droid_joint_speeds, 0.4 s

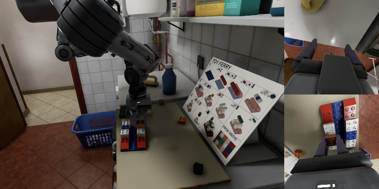R joints 37 56 -83 112 -61 -39 53, 279 -256 72, 0 1 -100, -99 16 0, 30. L joints -24 0 2 124 2 -100 -4, 294 259 136, 0 0 -100, 0 -100 0, 94. Torso joints 643. Base. Camera 205 -878 474, 13 91 -40, 98 -17 -7

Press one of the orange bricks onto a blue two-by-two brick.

[0.02, 0.03, 0.02, 0.06, -0.05, 0.00, 0.04, 0.52, 0.00, 0.00, -0.01, 0.00, 0.00, 0.00, 0.01, 0.00, 0.000, 0.000, 0.000, 0.000]
